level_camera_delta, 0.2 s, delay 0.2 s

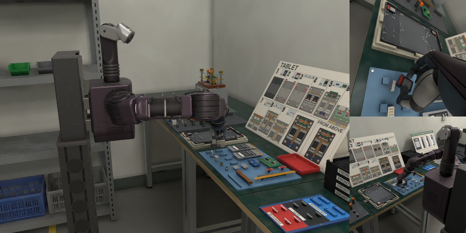R 154 527 1348, -4 99 -9, 22 10 97, 9, tips 15 24 91, 15 54 92, 6 37 54, -8 35 49, -18 34 44. Base. Camera 565, -1 28 96, 100 2 0

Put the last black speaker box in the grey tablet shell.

R465500560496465503491t500505498i501495498m500500500r500500500l500500500 B500500500
